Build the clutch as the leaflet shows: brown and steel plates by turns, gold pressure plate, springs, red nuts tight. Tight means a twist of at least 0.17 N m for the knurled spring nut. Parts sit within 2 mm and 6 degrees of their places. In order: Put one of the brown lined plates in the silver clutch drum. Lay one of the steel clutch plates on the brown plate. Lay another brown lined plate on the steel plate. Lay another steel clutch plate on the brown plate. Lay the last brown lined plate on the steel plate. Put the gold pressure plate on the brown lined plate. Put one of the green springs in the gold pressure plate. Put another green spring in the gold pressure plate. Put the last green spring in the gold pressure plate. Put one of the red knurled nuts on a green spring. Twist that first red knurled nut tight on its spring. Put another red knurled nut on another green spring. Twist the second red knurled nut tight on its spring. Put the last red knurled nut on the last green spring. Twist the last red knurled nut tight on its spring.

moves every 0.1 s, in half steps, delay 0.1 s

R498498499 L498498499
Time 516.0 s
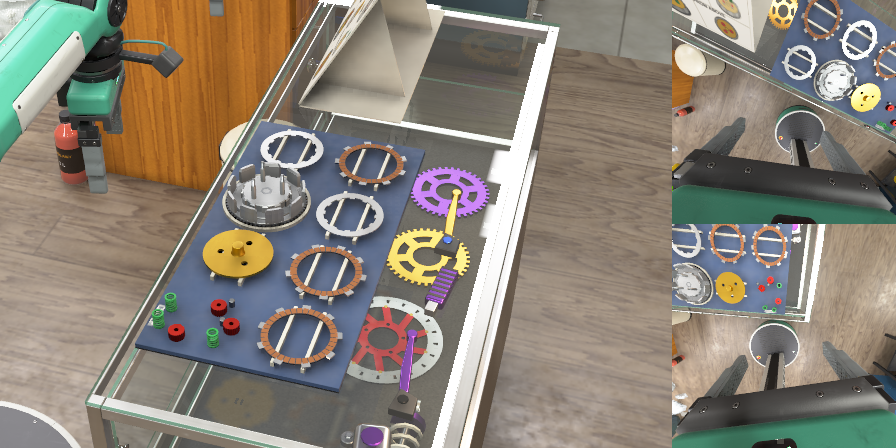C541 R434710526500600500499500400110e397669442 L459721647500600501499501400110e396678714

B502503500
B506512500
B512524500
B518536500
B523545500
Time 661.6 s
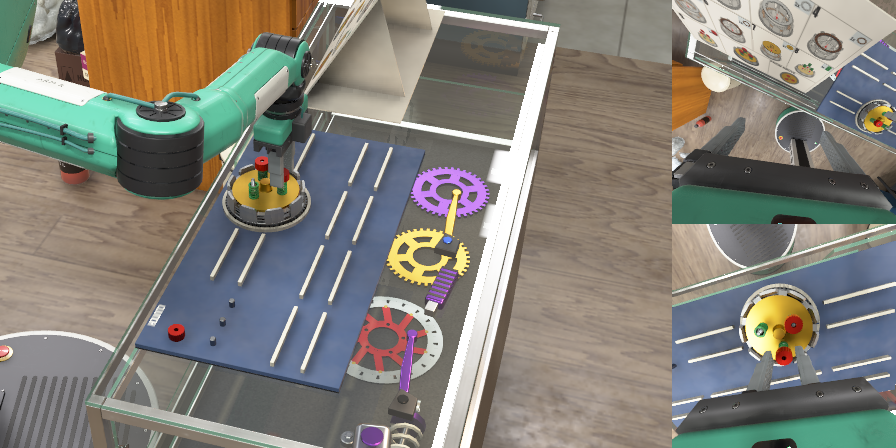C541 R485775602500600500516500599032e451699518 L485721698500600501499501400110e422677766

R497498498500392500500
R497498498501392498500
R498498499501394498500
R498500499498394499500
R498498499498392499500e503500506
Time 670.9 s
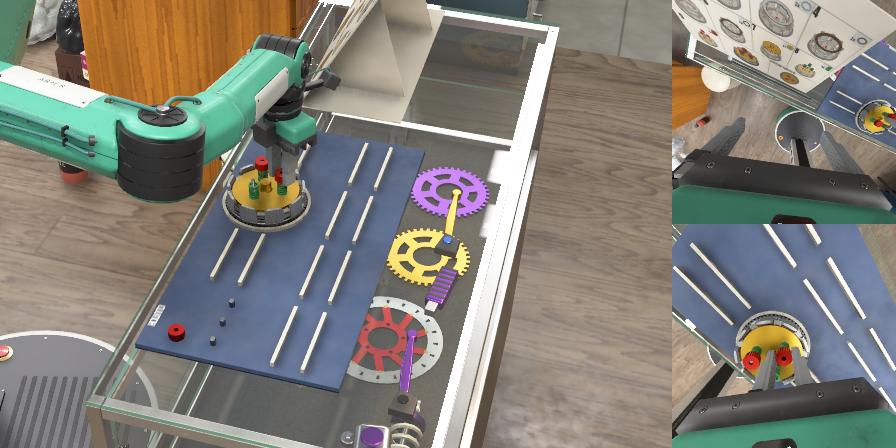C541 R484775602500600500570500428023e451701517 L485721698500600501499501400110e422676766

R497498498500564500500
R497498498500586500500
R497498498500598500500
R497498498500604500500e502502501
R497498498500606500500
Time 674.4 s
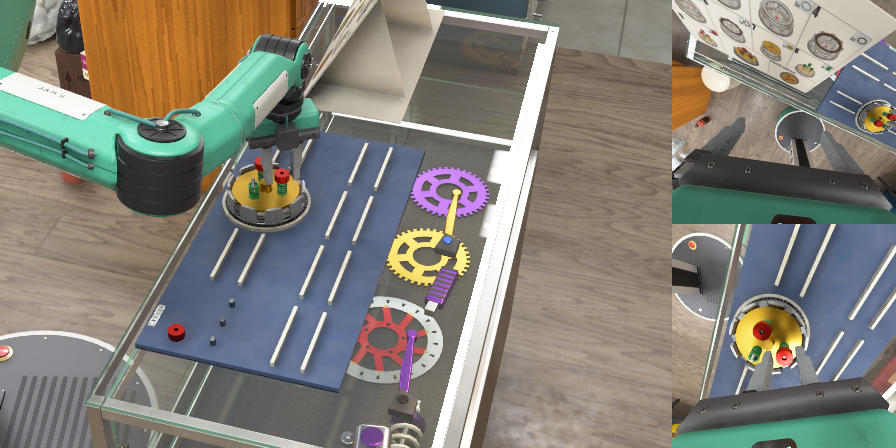C541 R484776602499600500588500548033e450704517 L485721698500600501499501400110e422676766

R498498499501392498500
R497500498498392499500
R498498499498392499500
R498498499500394500500
R498498499500394500500e502494504
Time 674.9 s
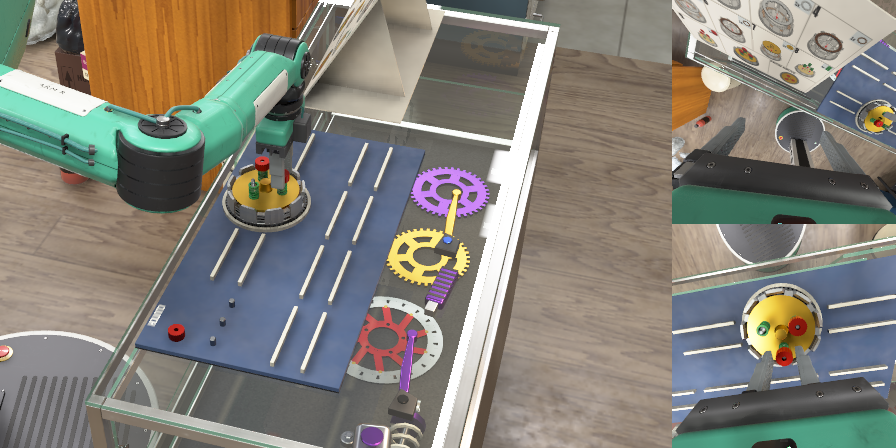C541 R484776602500600499516501599033e451704517 L485721698500600501499501400110e422676766

R497498498500392500500
R497496498500392500500
R499498497500392500500
R498500499500392500500
R498500499500392500500e502494504
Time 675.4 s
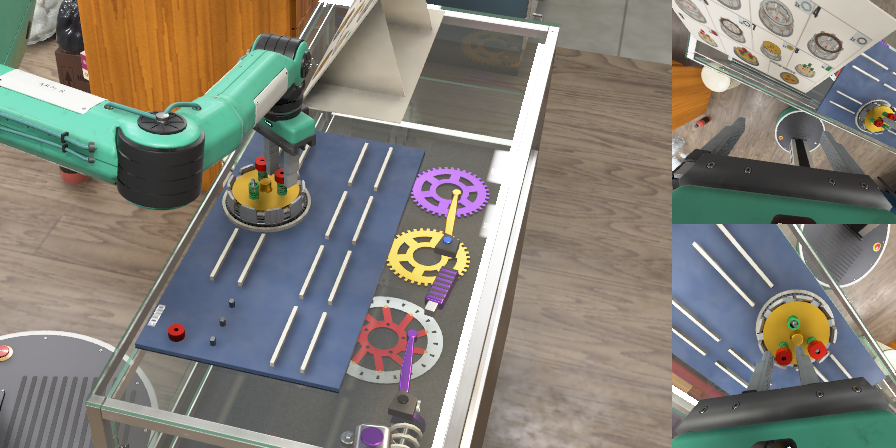C541 R485775602500600500419500559033e451703517 L485721698500600501500501400110e422676766

R497498498500392500500
R498498499500392500500
R498498499500394500500
R498498499500394500500
R497498498500392500500
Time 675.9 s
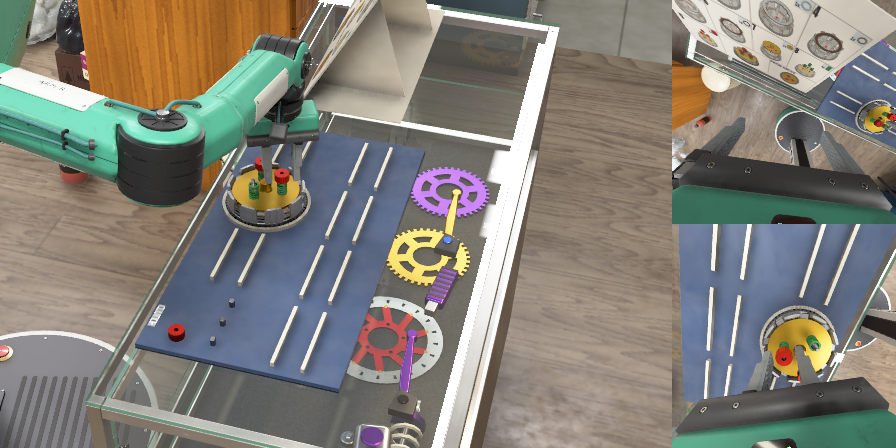C541 R485775602500600500407500463033e451702517 L485721698500600501499501400110e422676766

R497498498500392500500
R498498499500392500500e502496501
R498498499500394500500
R498498499500394500500
R498498499500392500500
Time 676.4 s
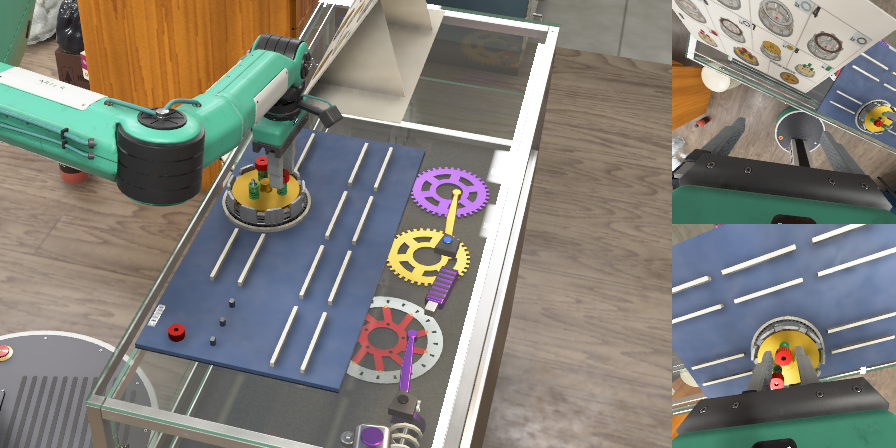C541 R484775602500600500481500402033e451702517 L485721698500600501499501400110e422676766

R498498499500392500500
R497498498500396500500e502498504
R497500498500414500500
R498498499500438500467
R498498499500470500500
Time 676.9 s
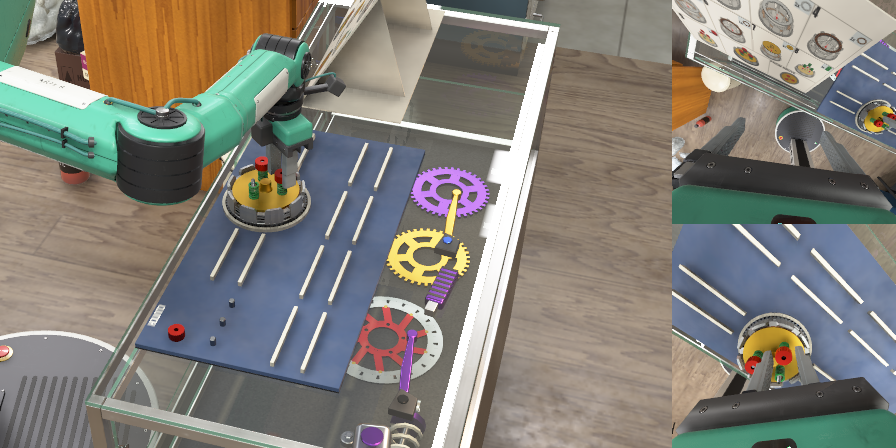C541 R484775602500600500561500420033e451701517 L485721698500600501499501400110e422676766

R498498499
hold
hold
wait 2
R498498499501532498500
R498498499501566498500
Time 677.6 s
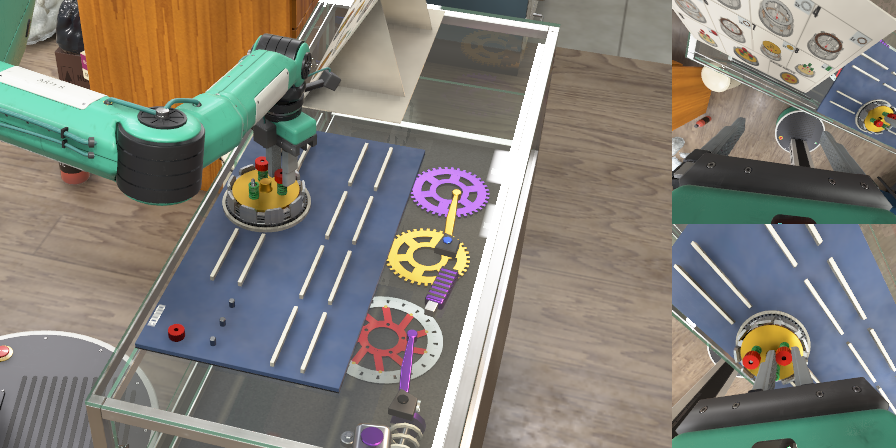C541 R484775602500600500569500427022e451702517 L485721698500600501499501400110e422676766

R498498499500586500500e502498504
R498498499500598500500
R498498499500604500500
R498498499500606500500
R498498499500606500500e503502502
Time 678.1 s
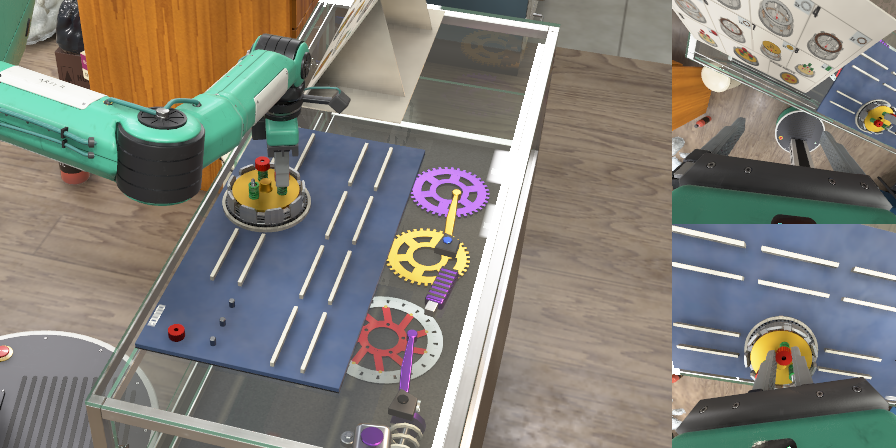C541 R484776602500600500489500401022e451702517 L485721698500600501499501400110e422675766

R498498499500606500500
R498498499500606500500
R499498497500606500500e502500501
R498498496500606500500
R498498496500606500500
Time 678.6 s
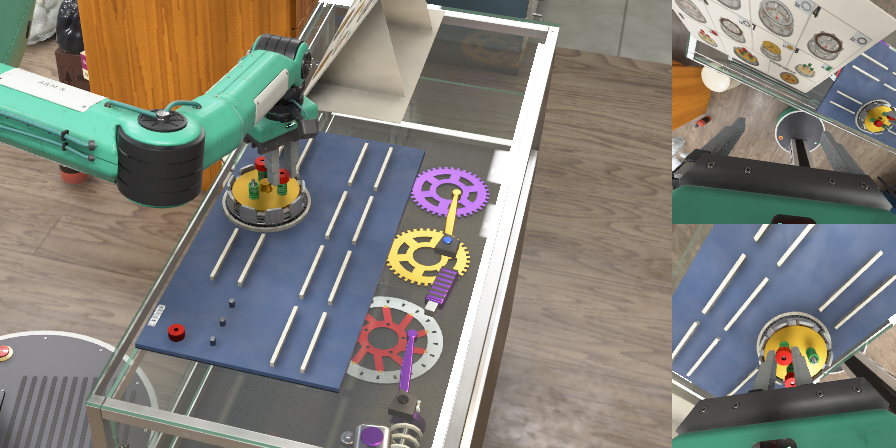C541 R484776602500600500416500446022e451702517 L485721698500600501499501400110e422676766

R497498498500606500500
R497498498500606500500e502498504
R497498498500606500500
R497498498500606500500
R497498498500606500500
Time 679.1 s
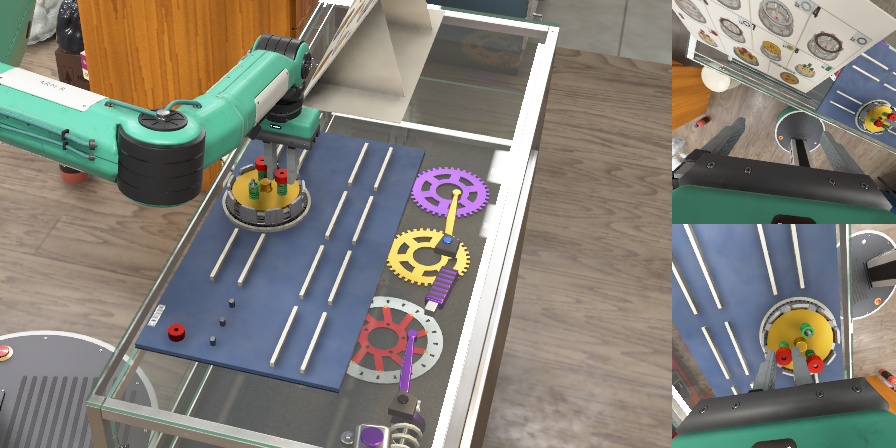C541 R485776602500600500409500541022e451702517 L485721698500600501499501400110e422676766

R497498498500606500500
R497498498500606500500
R497498498500606500500e502498504
R497498498500606500500
R497498498500606500500
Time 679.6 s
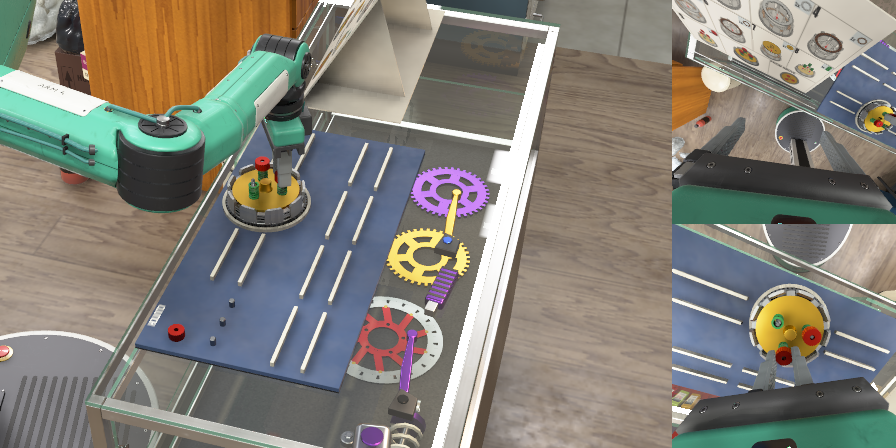C541 R485776602500600500494500600022e451703517 L485721698500600501500501400110e422676766

R497498498500606500500
R497498498500606500500
R497498498500606500500
R497498498500606500500e500502500
R497498498500606500500
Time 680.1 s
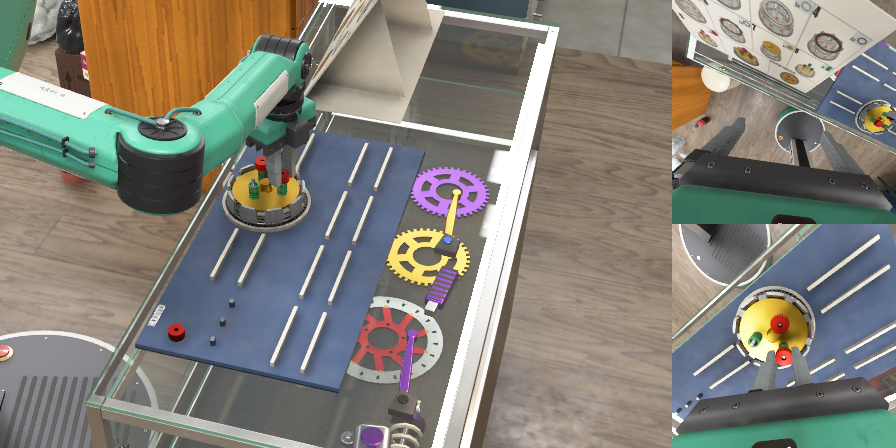C541 R485776602500600500574500568022e450705517 L485721698500600501499501400110e422676766

R497498498501602498500
R498498499501584498500e500504500
R498498499500558500511
R498498499500510500500
R497498498500464500500
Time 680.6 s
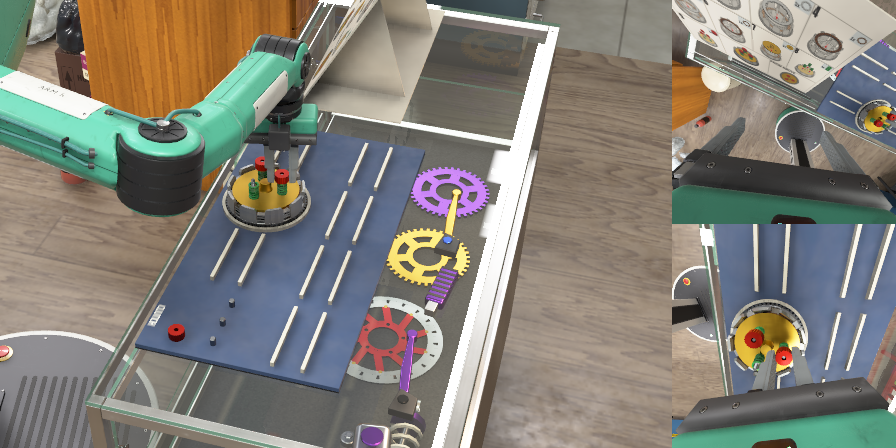C541 R484776602500600500600500492033e450705517 L485721698500600501499501400110e422676766

R498498499500428500500
R498498499500404500500
R498498499500394500500e502496504
R497498498500392500500
R497498498500392500500
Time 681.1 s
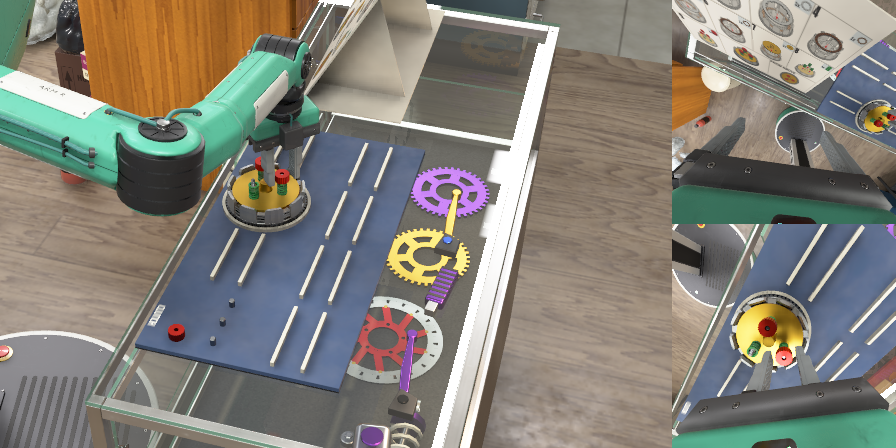C541 R485776602500600500583500556033e451705517 L485721698500600501499501400110e422676766

R498498499501392498500
R498498499501394498500e502492504
R498498499500394500500
R498498499500392500500
R498498499500392500500
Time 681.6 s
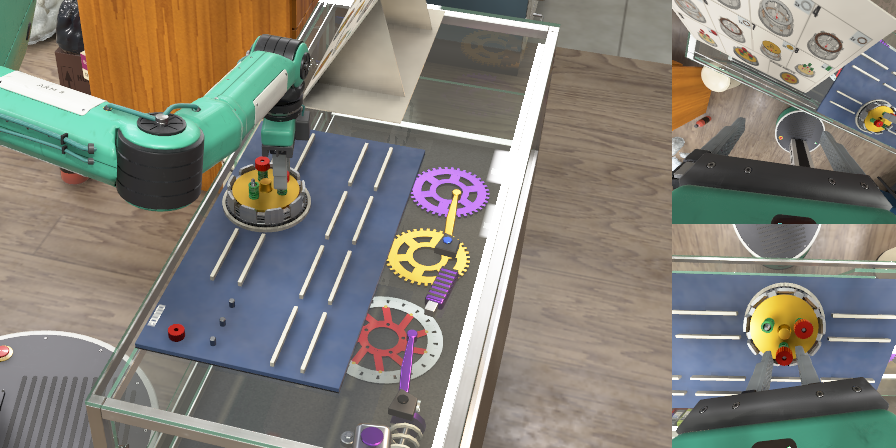C541 R485776602500600500488500599033e451703517 L485721698500600501500501400110e422677766

R497500498500392500500
R497500498500394500500e503496506
R497498498500394500500
R498498499500392500500
R498498499500392500500
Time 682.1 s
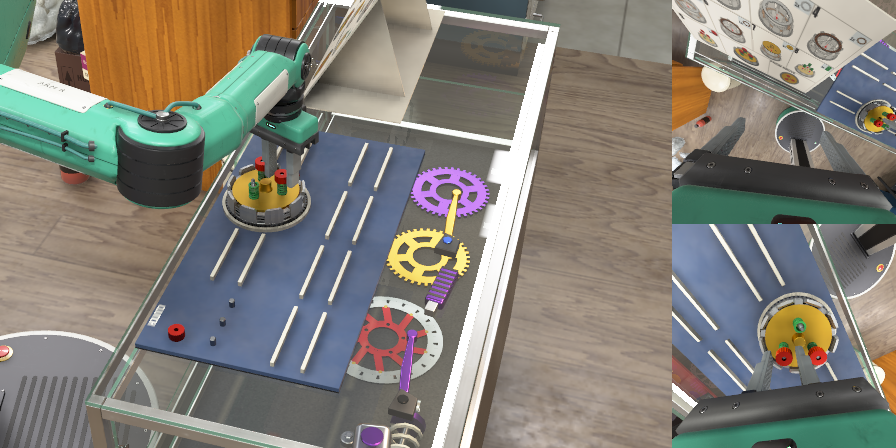C541 R484776602500600500410500543033e451703517 L485721698500600501499501400110e422676766

R498498499501392498500
R498498499501394498500
R497498498500392500500e502494504
R498498499500392500500
R498498499500394500500
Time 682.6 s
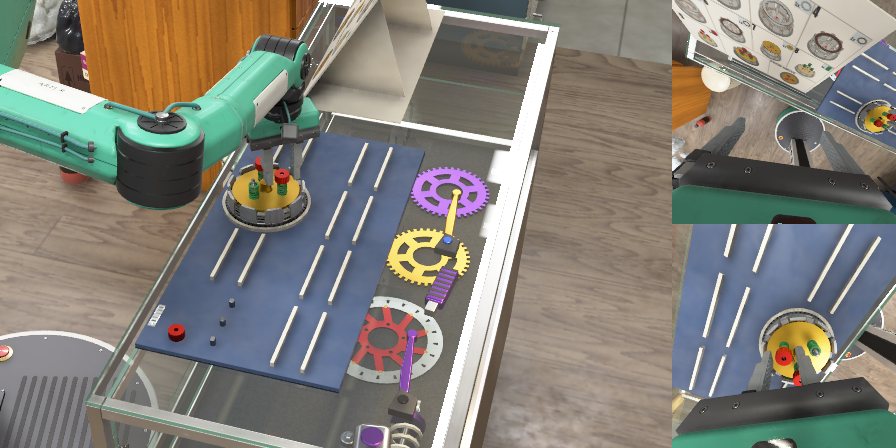C541 R484776602500600500416500446033e451702517 L485721698500600501499501400110e422676766

R498500499498394499500
R498498499498392499500
R497498498500392500500
R497498498500392500500e502498501
R498498499500392500500
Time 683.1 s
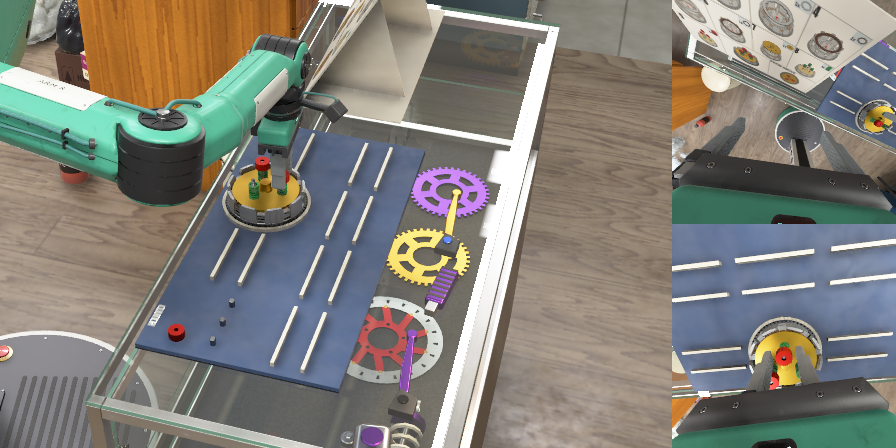C541 R484776602500600500490500401033e451702517 L485721698500600501499501400110e422676766

R498498499500396500500
R498500499500416500500
R498498499500440500467
R498498499500470500500
hold
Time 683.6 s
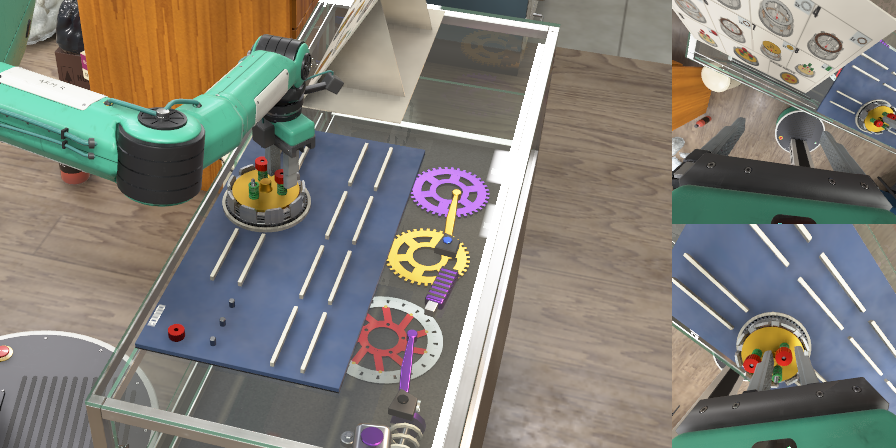C541 R485776602500600500569500427023e451702517 L485721698500600501499501400110e422676766

hold
R497498498500532500500e502498504
R497498498500566500500
R497498498500588500500
R497498498500602500500e502502501
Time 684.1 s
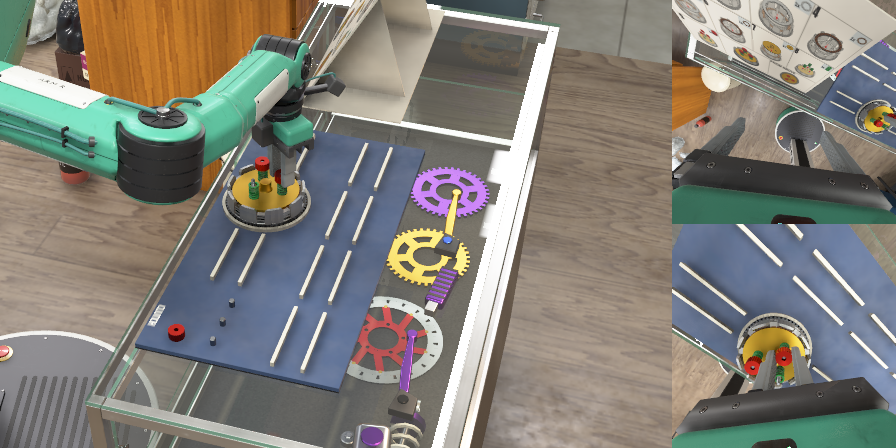C541 R485776602500600500543500410023e451702517 L485721698500600501499501400110e422676766

R497498498500606500500
R497498498500608500500
R497498498500608500500e502502501
R497498498500608500500
R497498498500608500500
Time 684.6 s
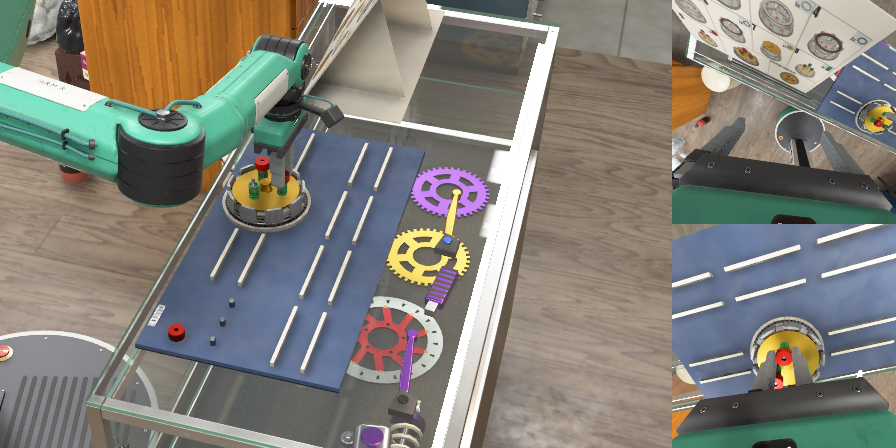C541 R485776602500600500457500410023e451702517 L485721698500600501500501400110e422676766

R497498498500608500500e502500501
R497498498500608500500
R497498498500606500500
R498498499500608500500
R498498499500608500500
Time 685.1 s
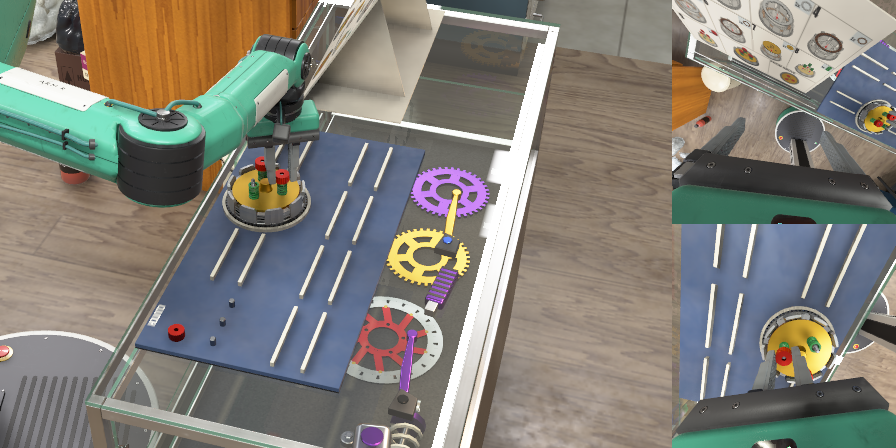C541 R484776602500600500400500498023e451703517 L485721698500600501499501400110e422676766

R498498499501608498500e502498501
R498498499501608498500
R497498498500608500500
R498498499500608500500
R498498499500606500500
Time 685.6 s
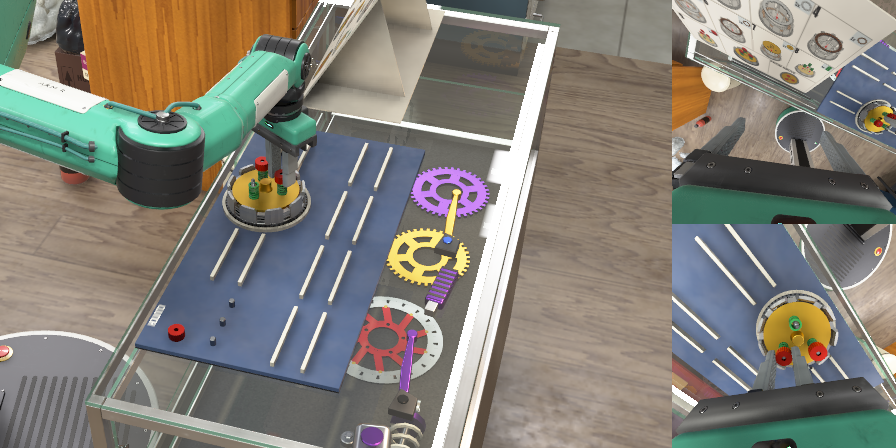C541 R484776602500600500437500578023e451703517 L485721698500600501500501400110e422676766

R498498499501606498500e500504500
R498498499501608498500
R498498499500606500500
R498498499502586501500e500502500
R498498499502562501500
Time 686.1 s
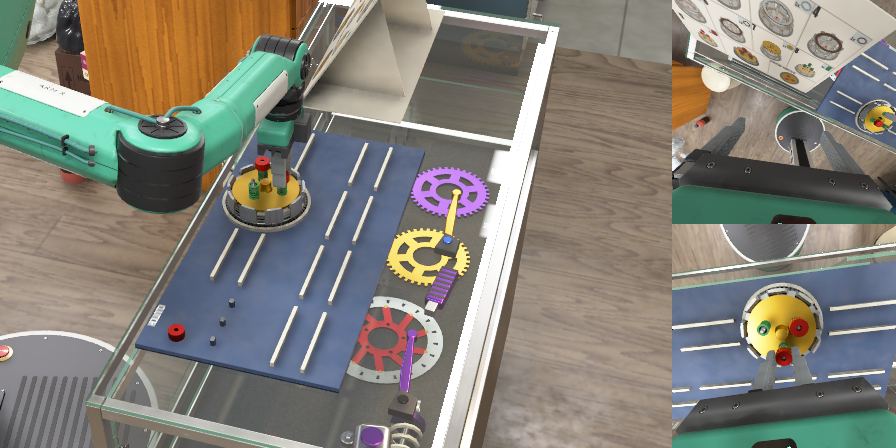C541 R484776602500600500530500595023e451704517 L485721698500600501499501400110e422676766

R498498499500534500500
hold
hold
R498498499501524498500
R497498498500546500500
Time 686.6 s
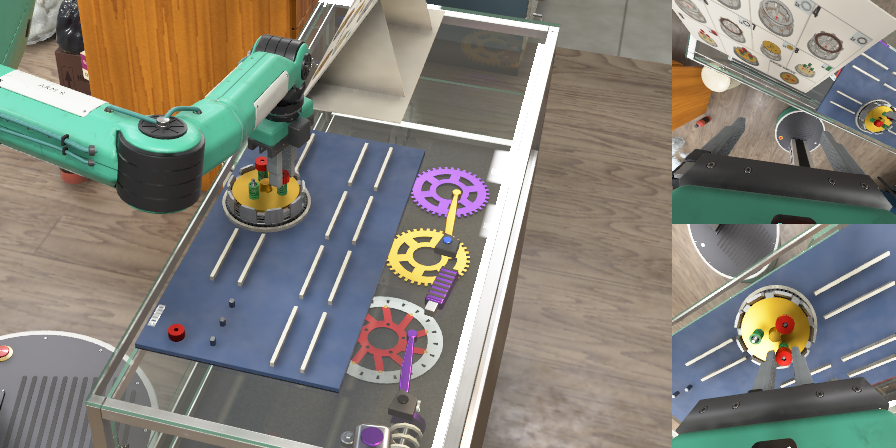C541 R484776602500600500556500583023e451704517 L485721698500600501499501400110e422676766

R497498498500548500500
R498498499500540500500
R498498499500524500500
hold
hold
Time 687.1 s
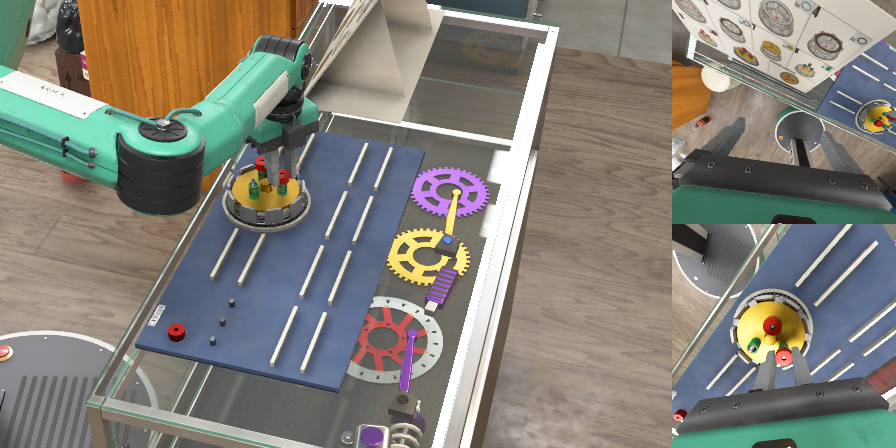C541 R484776602500600500581500558022e450705517 L485721698500600501499501400110e422676766

R497498498501536498500e500498500
R497498498501570498500
R497498498500584500500
R498498496500582500500
R498498499500568500500e502498504
